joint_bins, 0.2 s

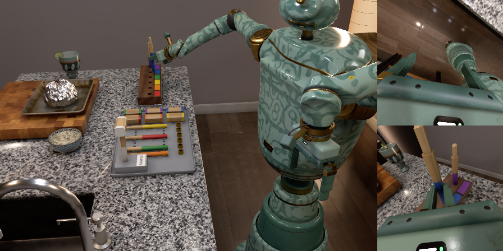R joints 72 102 -98 87 22 -45 118, 340 -822 139, 44 -79 -41, -87 -49 0, 17. L joints 18 135 -13 127 153 -82 42, 296 402 273, 0 0 -100, 0 -100 0, 110. Torso joints 385. Base. Camera 776 964 837, -28 -81 -52, -94 34 -2

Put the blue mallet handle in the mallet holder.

129 119 119 110 104 134 150 0 128 128 127 128 128 128 128 255 128 128 128 128
